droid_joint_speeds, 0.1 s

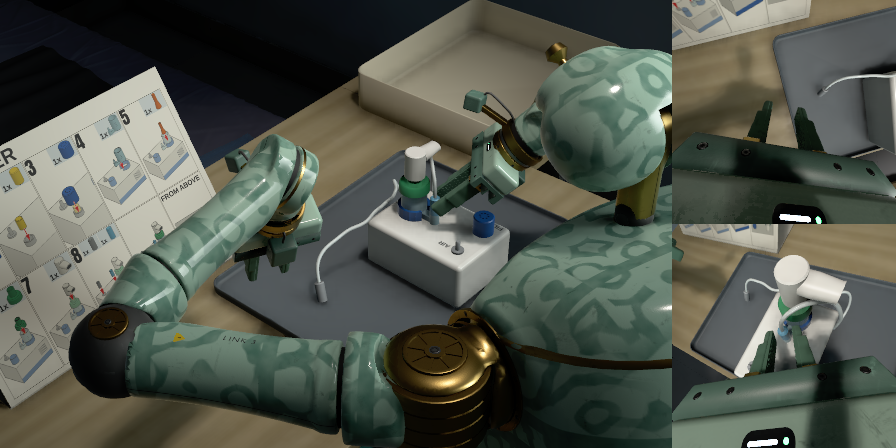R joints 83 44 -67 120 -134 71 0, 551 -65 124, 42 57 -70, 80 -60 0, 24. L joints 105 55 -81 122 -138 104 26, 534 218 136, 37 -5 -93, -13 -99 0, 32. Torso joints 192. Base. Camera -493 667 1053, 70 -38 -61, -49 -87 -2

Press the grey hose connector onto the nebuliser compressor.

[0.11, 0.29, 0.16, 0.26, 0.25, 0.13, -0.06, 0.78, -0.11, -0.42, -0.11, 0.00, -0.43, 0.00, 0.49, 0.71, 0.000, 0.000, 0.000, 0.00]
